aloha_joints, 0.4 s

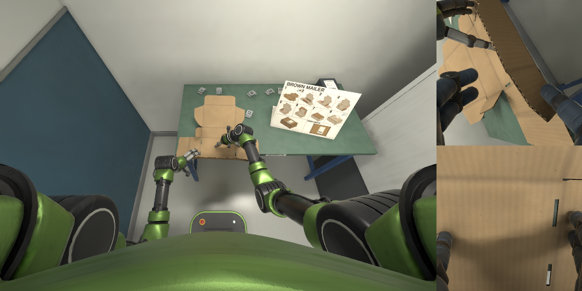R joints -12 14 70 39 -71 84, 573 -58 18, 21 0 -98, 8 -100 2, 126, tips 0 -75 146, 12 74 147, -12 74 147. L joints 2 -17 108 6 -75 -52, 463 142 79, 61 -55 -57, -30 51 -81, 70, tips 0 45 145, 12 -43 147, -12 -43 147. Torso joints 746. Base. Head 0 62. Camera 95 0 913, 47 0 -88, 0 -100 0
[0.030, -0.298, 1.880, 0.106, -1.313, -0.900, 0.56, 0.000, 0.045, 0.145, 0.012, -0.043, 0.147, -0.012, -0.043, 0.147, -0.203, 0.237, 1.225, 0.688, -1.248, 1.459, 1.00, 0.000, -0.075, 0.146, 0.012, 0.074, 0.147, -0.012, 0.074, 0.147, 0.746, 0.000, 0.000, 0.000, 0.001, 1.082]

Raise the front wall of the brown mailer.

[0.042, -0.187, 1.829, 0.098, -1.377, -0.902, 0.56, 0.000, 0.045, 0.145, 0.012, -0.043, 0.147, -0.012, -0.043, 0.147, -0.214, 0.240, 1.201, 0.662, -1.237, 1.457, 0.93, 0.000, -0.068, 0.148, 0.012, 0.073, 0.147, -0.012, 0.069, 0.149, 0.745, 0.000, 0.000, 0.000, 0.000, 1.082]
